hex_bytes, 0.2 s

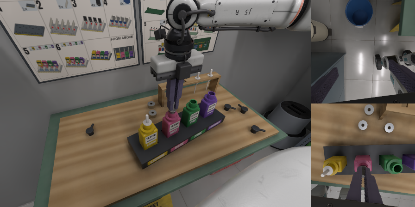R 55 313 343, 1 100 0, 93 -1 37, 7. L -400 408 -122, 0 100 0, 85 0 53, 128. Base. Head -32 42. Camera 506, 0 67 75, 100 0 0

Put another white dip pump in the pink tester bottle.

8027FE860800800800FF3800800800800800800000800800800800800
